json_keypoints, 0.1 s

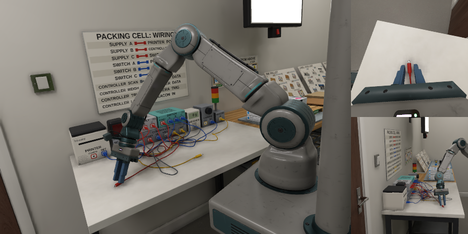R 539 285 25, -6 47 -88, 99 12 0, 22. Base. Camera -139 569 415, 73 -64 -25, -68 -73 -10
{"arm": {"points": [545.3, 228.7, 131.2, 517.5, 282.2, 25.3, 559.7, 287.4, 25.3]}, "base": [0.0, 0.0, 0.000]}

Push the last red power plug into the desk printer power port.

{"arm": {"points": [544.8, 227.9, 121.1, 517.2, 281.4, 15.1, 559.3, 286.5, 15.2]}, "base": [0.2, 0.0, 0.000]}
